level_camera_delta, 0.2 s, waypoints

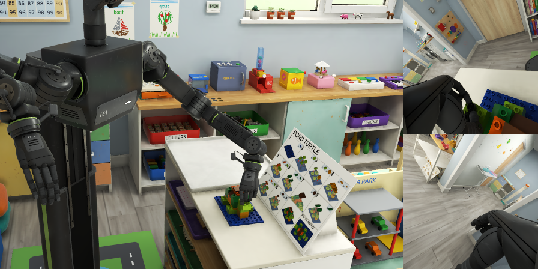R -305 489 810, -1 100 0, 63 1 -77, 81, tips 13 -10 103, 18 89 104, 3 90 105, -11 90 102, -24 88 86. L 190 839 1343, 0 100 0, 25 0 97, 8, tips 15 -24 90, 15 -52 90, 6 -38 52, -9 -36 47, -19 -35 42. Base. Camera 910, 2 40 92, 100 -5 0

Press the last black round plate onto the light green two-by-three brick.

R501500500t500500500 L500490501500500500502t501501501i500497502m500500501r500500500l500500500 B500500500
